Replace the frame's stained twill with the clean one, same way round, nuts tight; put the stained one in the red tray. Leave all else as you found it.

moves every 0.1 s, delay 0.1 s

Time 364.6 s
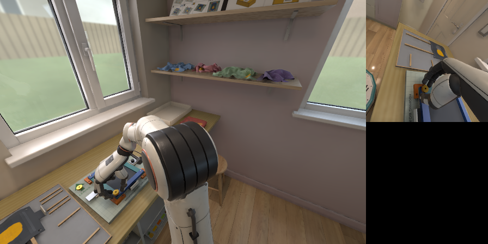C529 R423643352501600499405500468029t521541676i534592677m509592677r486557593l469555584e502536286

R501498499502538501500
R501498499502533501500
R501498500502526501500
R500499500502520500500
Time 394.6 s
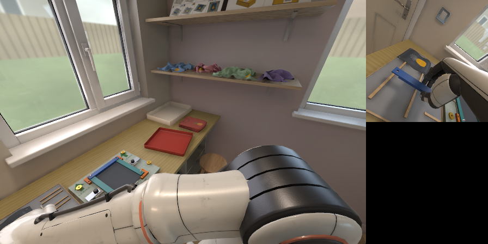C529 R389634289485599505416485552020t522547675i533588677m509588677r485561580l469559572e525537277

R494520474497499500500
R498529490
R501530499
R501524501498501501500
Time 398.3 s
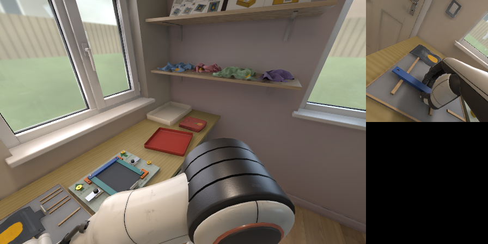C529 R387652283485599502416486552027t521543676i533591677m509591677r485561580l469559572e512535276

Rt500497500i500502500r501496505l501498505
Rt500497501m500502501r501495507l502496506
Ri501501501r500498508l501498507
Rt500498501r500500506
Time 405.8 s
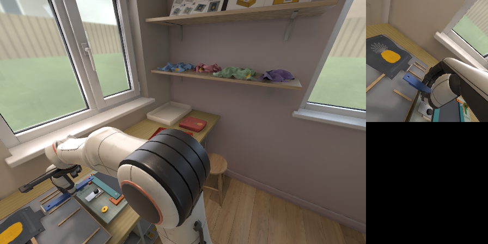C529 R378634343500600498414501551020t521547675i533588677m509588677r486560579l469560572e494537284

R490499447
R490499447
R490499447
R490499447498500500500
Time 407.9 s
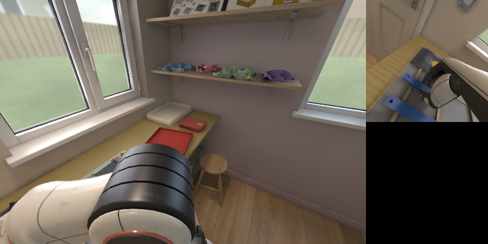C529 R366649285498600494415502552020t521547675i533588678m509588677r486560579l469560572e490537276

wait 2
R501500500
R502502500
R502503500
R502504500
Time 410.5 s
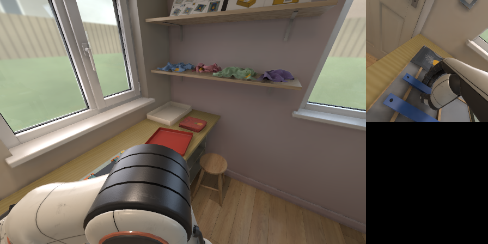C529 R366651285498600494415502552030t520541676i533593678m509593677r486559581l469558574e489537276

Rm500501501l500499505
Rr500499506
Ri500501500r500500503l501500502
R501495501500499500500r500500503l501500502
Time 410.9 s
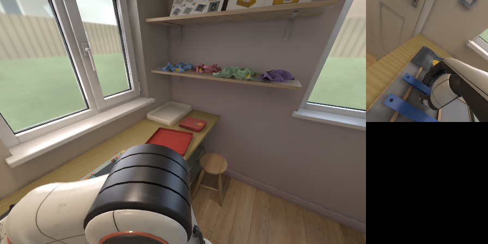C529 R366651285498600494415502552035t521538677i533594678m509595678r486557591l469556581e489537276

R501482501500495500500l501500502
R501469501500491499500l500500502
R502461504500488499500
R505465509500486498500
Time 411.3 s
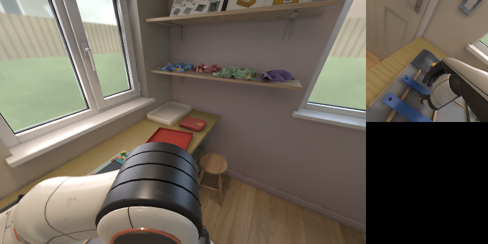C529 R366644285499600494411502546035t521538677i533595678m509595678r486557594l470556583e492537276

R511478518500485498500
R516491526500485498500
R518498530499485498500
R518499530500485498500
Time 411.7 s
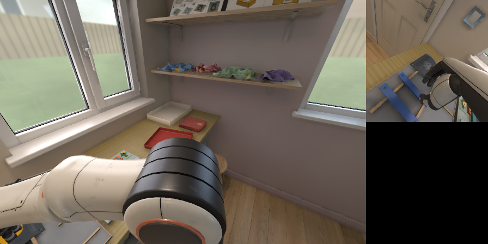C529 R371634292503600495403505525035t521538677i533595678m509595678r486557594l469556584e498536278

R520500532501484498500
R521500533500483498500
R521500534500482498500
R521500534501482498500
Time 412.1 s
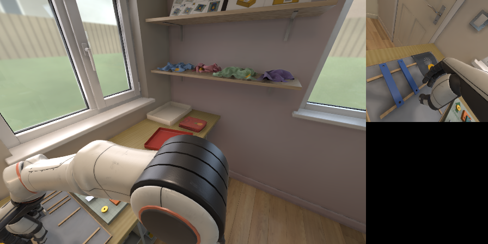C529 R379634305507600496400507501035t521538677i533595678m509595678r486557594l469556584e499536279

R522499534501482498500
R522500534501482498500
R522500534501482498500
R522500534502482498500
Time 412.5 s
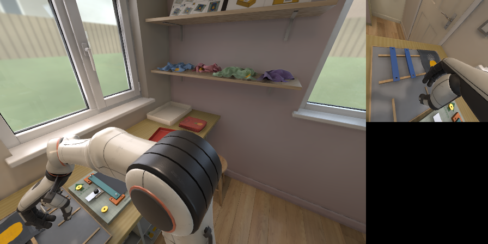C529 R388634320509600499404508474035t521538677i533595678m509595678r486557594l469556584e496536283

R522501534502482497500
R522501534502482497500
R523501534502481497500
R523500534502482498500
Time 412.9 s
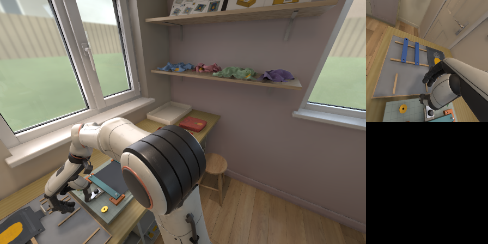C529 R397634335510599505415511449035t521538677i533595678m509595678r486557594l469556584e492538290

R522500533502482498500
R522501533502482497500
R520505530502483497500
R517511524502484498500
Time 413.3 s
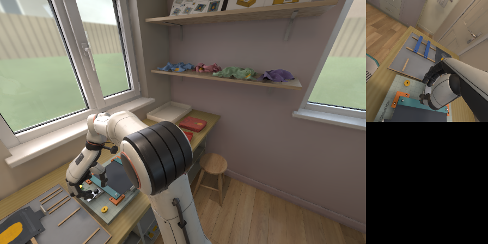C529 R406634350509599510432513428035t521538677i533595678m509595678r486557594l469556584e487540298

R512518515502486498500
R506523506502490498500
R502519501502494498500
R501508499
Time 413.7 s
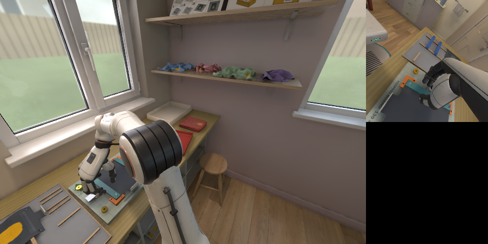C529 R411641357507599514448515416035t521538677i533595678m509595678r486557594l469556584e483543304

hold
R501499499500500500500
hold
R501499500
hold
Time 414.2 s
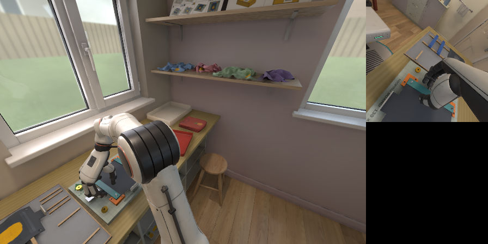C529 R411643357508599514450517415035t521538677i533595678m509595678r486557594l469556584e483544305

hold
R501499499
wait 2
R502500499
R502505499
R502510499499500501500
R501511500
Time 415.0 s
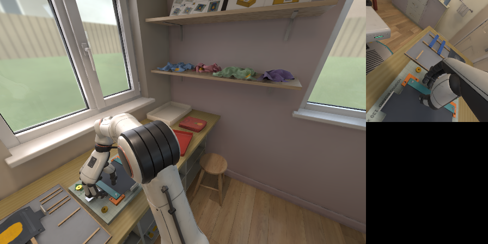C529 R411645357508599514450516415035t521538677i533595678m509595678r486557594l469556584e483544305

R501509500
R501505499
R501501499
hold
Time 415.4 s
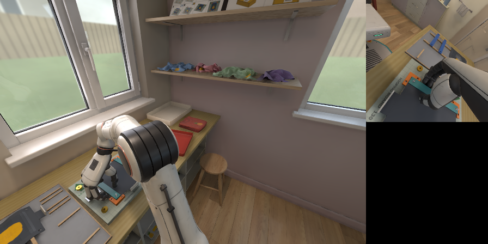C529 R411648357507599514450515415035t521538677i533595678m509595678r486557594l469556584e482545306

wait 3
R501500499
hold
hold
R500501499503500498500t500507500i500496501m500494500
R500501498505500496500t500512500i500490501m500488500
Rt500512500i500489500m500493500
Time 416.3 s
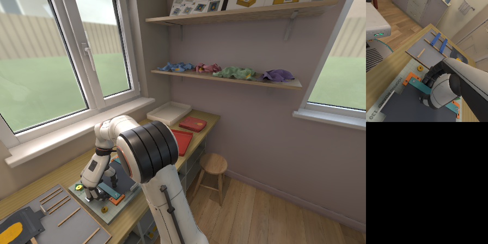C529 R411649357511598518450521416028t521541677i534591679m509589679r486557594l469556584e482544305

R500500499t501509497i500497498m500497498r500500499
Rt502517494i499495497m499493496r500500496l501500497
Rt503525490i498491495m499489494l501501496
Rt503525492i498490497r500500496
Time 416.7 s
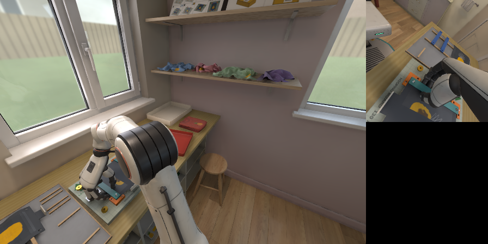C529 R411649357511598518451522416020t521546676i534588677m509588678r486557591l470556581e482544304

Rt503525492i498488497m499487495r500500496l501501497
Rr500500496l501501497
Rr500501496l500501497
Rr500501496l500501497
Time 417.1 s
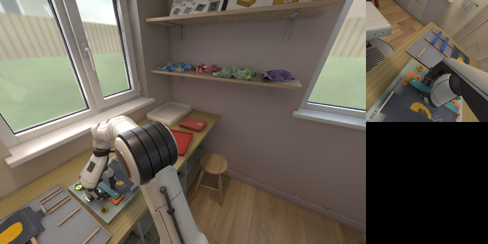C529 R411649357511598518451521416020t521546676i533587678m508587678r486557586l470558577e482544304

hold
R501499500t502525492r499501496l500501497
R501494500501500501500
R501488500501500502500r499501497l500501497
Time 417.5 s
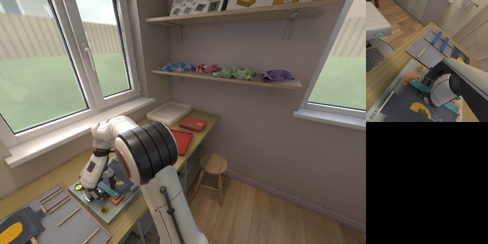C529 R411648357511598518451521416020t521547676i533587678m508587678r486558582l469559574e482544304

R501484499501500502500
R502483499501500502500r500502499
R501483499502500502500
R501485500501499502500
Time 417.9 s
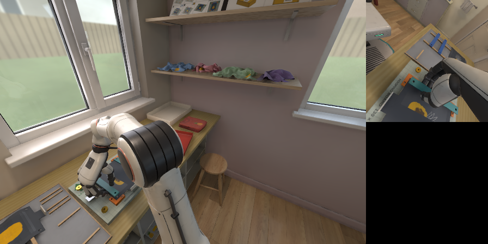C529 R411642356508598520450521416020t521547676i533587678m508587678r486559580l469560572e484542302

R501491500r499502499
hold
hold
R495499489
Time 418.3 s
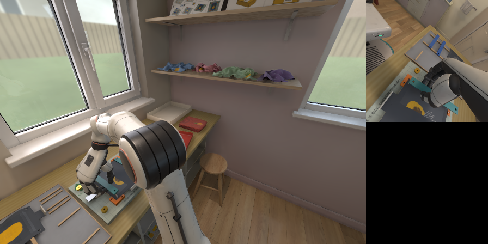C529 R411639357507598521451521416020t521547676i533587678m508587678r485561579l469560572e485542301

R488499478500501499500
R484499471
R484500471500500499500
R489506479
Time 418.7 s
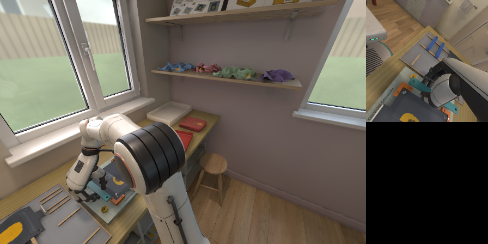C529 R405639346509597521450522416020t521547676i533587678m508587678r485561579l469560572e485541297

R494514489499500500500
R499518496
R501516499
R502509499
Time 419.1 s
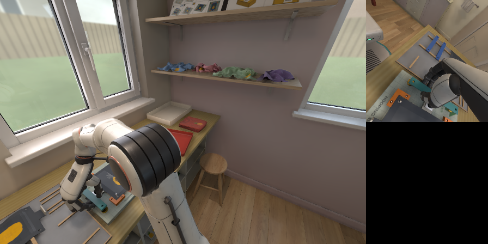C529 R403645343510598520450522416020t521547676i533587678m508587678r485561579l469560572e483541297

R501502500
hold
hold
hold
R501501500
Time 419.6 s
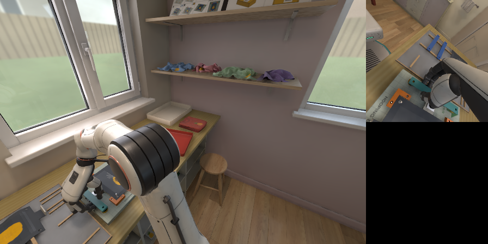C529 R403647343509598520450522416020t521547676i533587678m508587678r485561579l469560572e482542298

R501503500
R501504499
R501503499
R501499500
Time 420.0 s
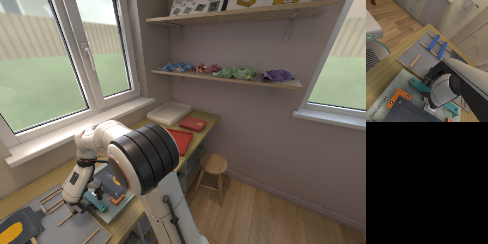C529 R403648343509598520450522416020t521546676i533587678m508587678r485561579l469560572e482542298

hold
hold
hold
Rt501525492i498489496
hold
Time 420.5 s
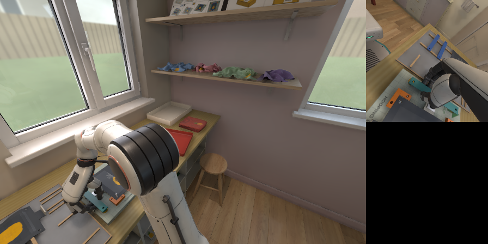C529 R403648343509598520450522416020t521546676i533587678m508587678r485561579l469560572e482542298

Rt501518494i499492497m500491496
Rt501505499i500498500m500497499
Rt501499500i500501500m500501500l500500501
Rt500499500i500502500m500501500l500500501
Rt500499500i500502500m500502500l501500500
Rt500498500i500502500m500502500l501500500
Rt500494500i500505500m500506500r500499502l501499502
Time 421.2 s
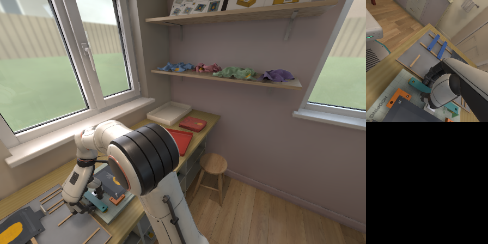C529 R403648343509598520450522416024t520544677i533589678m508589678r485561580l468560573e482542298

Rt501494500r501497505l501498505
Rt501496500r501497509l501497507
Ri501501500r500499506l500499504
Rr500499503l501497505
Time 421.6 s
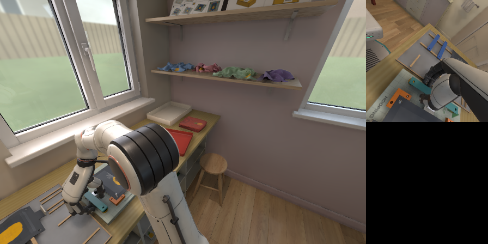C529 R403648343509598520450522416035t521538677i533594678m508595678r486559585l469557577e482542298

Rr500500503l501498504
hold
Rr500500503l501500502
R501496500500501500500r500500503l500501502
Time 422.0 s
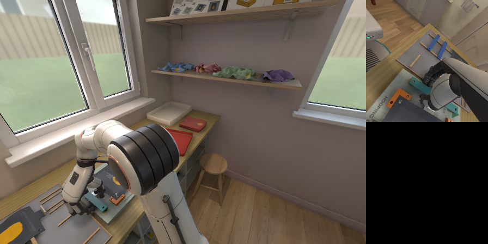C529 R403648343509598520450522416036t521538677i534594678m508595678r486558590l470555583e482542298

R501482500500505500500
R501470500500509500500r500499502
R502468502500513500500
R503475506500516500500
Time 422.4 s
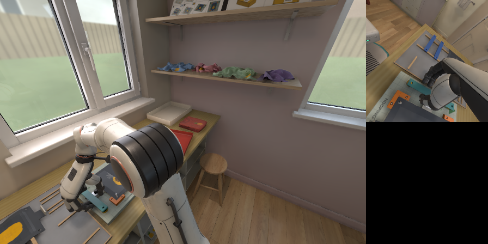C529 R403640343511598519443522421036t521538677i534594678m508595678r486557593l469556585e486540295

R505486509499519500500
R506496510499519501500
R507500511500519501500
R507499511501518500500
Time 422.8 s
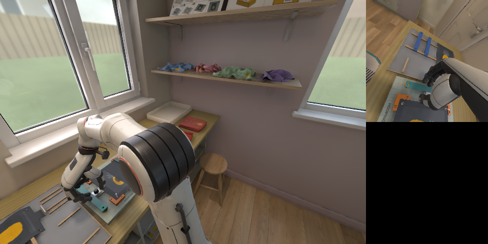C529 R405635347515598514423520440036t521538677i534594678m508595678r486557594l469556585e490539293

R507499511500518500500
R507499511500518501500
R507499511501519501500
R507500511501519500500
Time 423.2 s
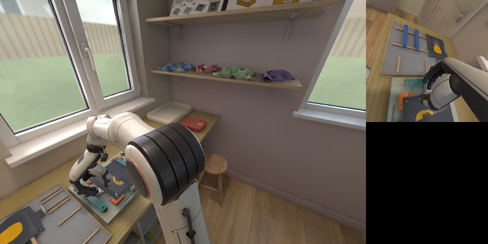C529 R408635351518598508409520464036t521538677i534594678m508595678r486557594l469556585e494538291

R506499511500518500500
R507499511500518501500
R507499511501518501500
R507499511501518500500
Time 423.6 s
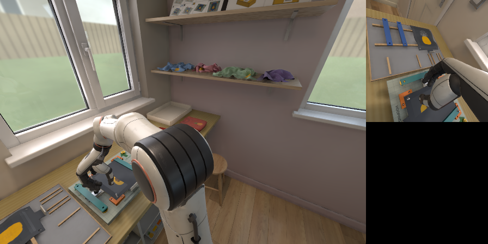C529 R411635356520598502402520492036t521538677i534594678m508595678r486557594l469556585e496537288

R507499511501518500500
R507499511501518501500
R507499511501518501500
R507499511501518500500
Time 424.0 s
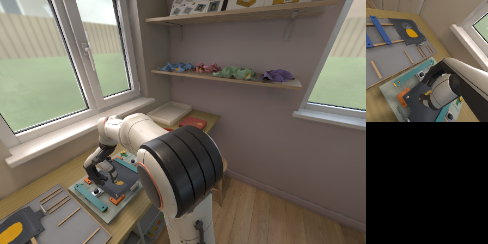C529 R414635361519598497404519520036t521538677i534594678m508595678r486557594l469556585e499536286

R507499511501518500500
R507499511501519500500
R507499511501519500500
R507499511501518500500
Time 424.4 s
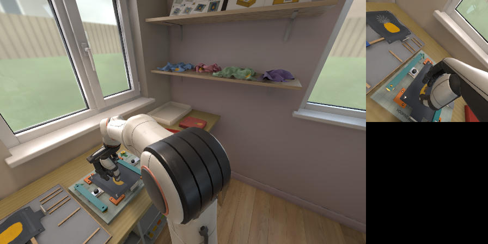C529 R416635366517598491414519547036t521538677i534594678m508595678r486557594l469556585e500536285

R507499511501518500500
R507500510501518500500
R507500510501518500500
R508499510500518500500
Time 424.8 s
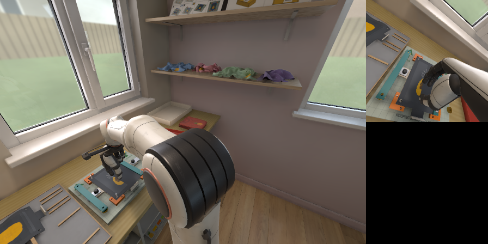C529 R418635370514598488428518567036t521538677i534594678m508595678r486557594l469556585e501536284

R508499511501518500500
R507500511501518499500
R507500510501518499500
R507499510501519499500
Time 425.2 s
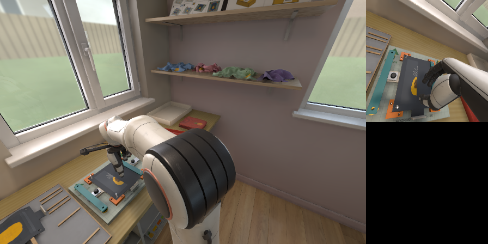C529 R421635375509598485449518584036t521538677i534594678m508595678r486557594l469556585e500536284

R508499510500519500500
R507500510500518500500
R507500510501518499500
R507499510501518499500
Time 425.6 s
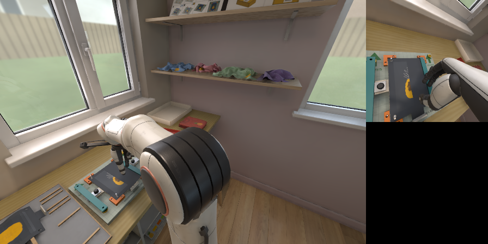C529 R424635379504598482476518595036t521538677i534594678m508595678r486557594l469556585e499536285

R507500510501518499500
R507500510501518499500
R507499510500519499500
R508499510500519500500
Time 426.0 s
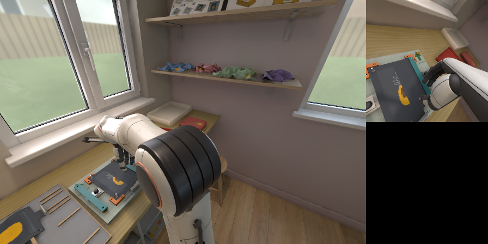C529 R427635384499599483507517598036t521538677i534594678m508595678r486557594l469556585e496537289

R508500510501518500500
R507501509501518499500
R506505509500517499500
R505511507500516499500
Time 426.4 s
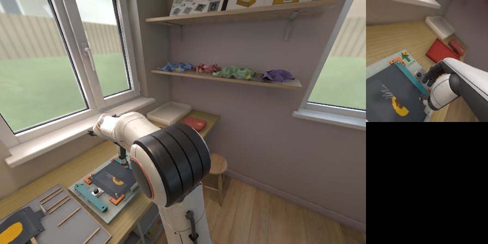C529 R430635388494599485532516593036t521538677i534594678m508595678r486557594l469556585e494538292

R504518504500513499500
R502521500500508500500
R501514499500504500500
hold
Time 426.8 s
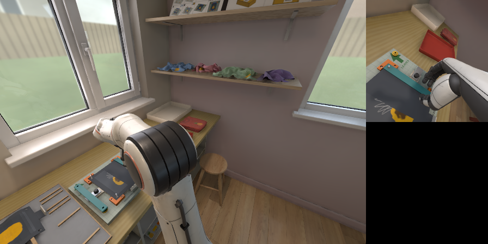C529 R431642391491599486549517585036t521538677i534594678m508595678r486557594l469556585e489539296

hold
hold
R501505500
R501511500
